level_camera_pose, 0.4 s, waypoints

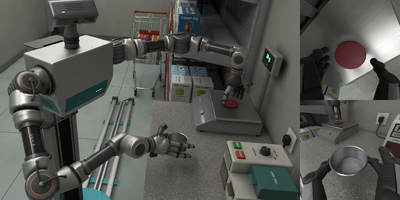R 155 742 980, 77 30 57, 60 -3 -80, 76, tips 0 -50 145, 23 78 145, 0 43 146, -23 78 145. L 475 715 1345, 0 100 0, -74 0 -67, 105, tips 0 63 145, 23 -62 146, 0 -60 146, -23 -62 146. Base. Camera 855, 3 49 87, 100 -5 0
R539686495577530557560497420076t500500500i500500500m500500500r500500500 L619679586500600500426500433105t500500500i500500500m500500500r500500500 B500500500

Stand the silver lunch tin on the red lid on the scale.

R539679495577530557560497420061t500546488m500435468 L605668587500600500426500433106
